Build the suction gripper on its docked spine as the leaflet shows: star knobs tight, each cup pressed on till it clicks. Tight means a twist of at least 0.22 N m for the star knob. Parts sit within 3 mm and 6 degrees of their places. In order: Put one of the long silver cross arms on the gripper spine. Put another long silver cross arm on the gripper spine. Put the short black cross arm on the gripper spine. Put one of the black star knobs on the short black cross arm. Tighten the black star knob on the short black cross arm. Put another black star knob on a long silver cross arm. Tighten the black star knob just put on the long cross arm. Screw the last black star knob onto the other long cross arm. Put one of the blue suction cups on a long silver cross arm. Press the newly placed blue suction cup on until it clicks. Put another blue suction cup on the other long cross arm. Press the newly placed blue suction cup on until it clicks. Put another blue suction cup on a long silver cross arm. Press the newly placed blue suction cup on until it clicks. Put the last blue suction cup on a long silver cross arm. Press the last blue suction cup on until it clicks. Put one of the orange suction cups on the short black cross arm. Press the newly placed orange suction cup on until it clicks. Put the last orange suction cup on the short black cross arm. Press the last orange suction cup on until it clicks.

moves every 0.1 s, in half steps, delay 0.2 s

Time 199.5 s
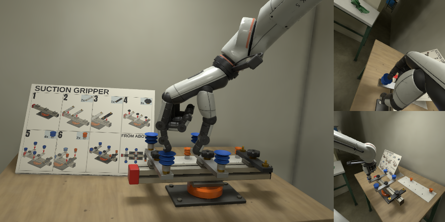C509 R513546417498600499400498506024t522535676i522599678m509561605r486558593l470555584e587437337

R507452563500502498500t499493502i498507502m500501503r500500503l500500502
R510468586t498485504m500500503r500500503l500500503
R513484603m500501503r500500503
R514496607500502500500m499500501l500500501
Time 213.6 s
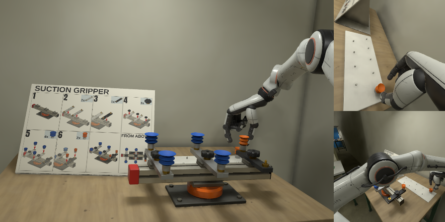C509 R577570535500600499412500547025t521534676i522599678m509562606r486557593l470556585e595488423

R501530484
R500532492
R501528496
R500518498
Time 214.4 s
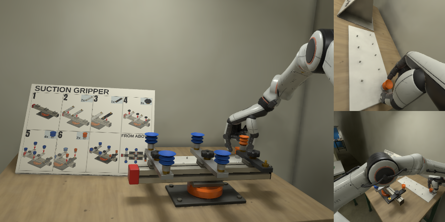C509 R578580532500600499412500547025t521534676i522599678m509562606r486557593l470556585e595488423

Rt500507501i500491500
Rt500511500i500487500
Ri500491500
Rt500505499i500495499m500500499r500501499l500500499
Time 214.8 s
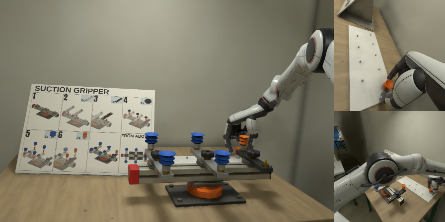C509 R578580532500600500412500547018t521538677i522594678m509562605r486557593l470556585e595487423

Rt501508498i501493497m500499495r500500496l500500496
Rr500500496l501500496
Rt500508498i501493498m500500495r500500496l501501496
Rm500500495r500500496l501501496
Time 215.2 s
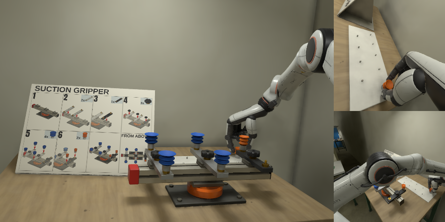C509 R578580532500600500412500547009t522544676i522588678m509562603r486557591l470556582e595487423

Rr500501496
Rm500500496r500501496l500501497
Rm500500496r499501496l500501497
hold
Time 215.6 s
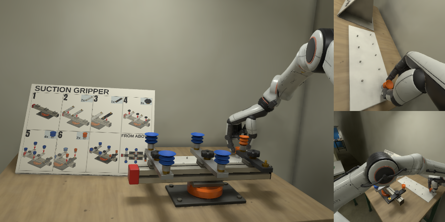C509 R578580532500600500412500547008t521545676i522587678m509562597r487557586l470557578e595487423

Rm500500496r499501497l500501497
R498496498
Rm500501497r500502498l500501498
hold
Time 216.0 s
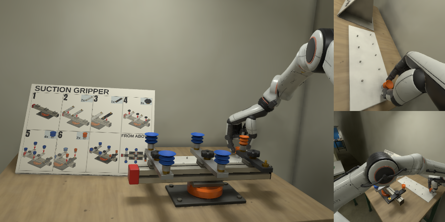C509 R578580532500600500412500547008t521545676i522587678m509562593r486558582l469558575e595487423

Rt501506499m500502498r500502499l500501499
hold
R500484498
R501464496
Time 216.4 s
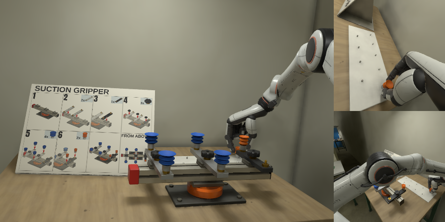C509 R578580532500600500412500547008t522546676i522587677m509564590r486560580l469559573e595487423

R499440487
R496422471500498500500
R494416450
R496422434500498500500
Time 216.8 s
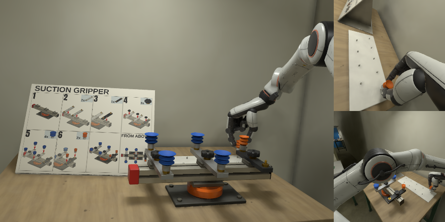C509 R577568529500600500412500547008t522546676i522587677m509564589r486560580l469560573e595480419

R494436423498496500500
R492444414498496500500
R491452410
R491456406498496500500
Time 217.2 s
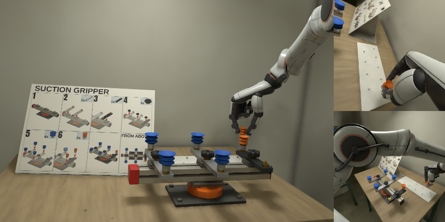C509 R576555516500600501411500545008t522546676i522587677m509564589r486560580l469560573e594466408

R492464404
R492468402
R491472400496496501500
R491474400
